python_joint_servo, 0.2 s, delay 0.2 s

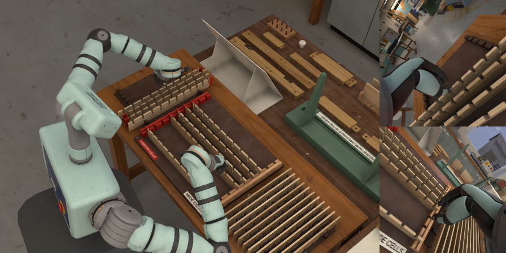R joints 57 42 -33 129 94 -135 109, 446 -114 152, 0 -1 -100, 98 18 0, 20, tips 12 23 105, 17 56 105, 3 56 105. L joints 97 74 -108 96 -137 109 -73, 489 426 73, 0 -1 -100, 17 -99 1, 11, tips 13 -28 104, 18 -52 105, 4 -51 105. Torso joints 249. Base. Camera -51 -904 1585, 28 55 -78, 89 -46 0
right.servo_j([0.990, 0.737, -0.579, 2.259, 1.648, -2.362, 1.900])
right.gripper.move(0.020)
right.move_thumb(0.012, 0.023, 0.105)
right.move_index(0.017, 0.056, 0.105)
right.move_middle(0.003, 0.056, 0.105)
left.servo_j([1.702, 1.285, -1.889, 1.668, -2.387, 1.903, -1.282])
left.gripper.move(0.011)
left.move_thumb(0.013, -0.028, 0.104)
left.move_index(0.018, -0.052, 0.105)
left.move_middle(0.004, -0.051, 0.105)
torso.move(0.249)
base.move(0.000, 0.000, 0.000)

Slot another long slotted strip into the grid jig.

right.servo_j([0.990, 0.737, -0.579, 2.260, 1.648, -2.362, 1.901])
right.move_thumb(0.013, 0.023, 0.105)
left.servo_j([1.686, 1.281, -1.887, 1.663, -2.387, 1.890, -1.272])
left.move_thumb(0.013, -0.027, 0.104)
left.move_middle(0.004, -0.052, 0.105)
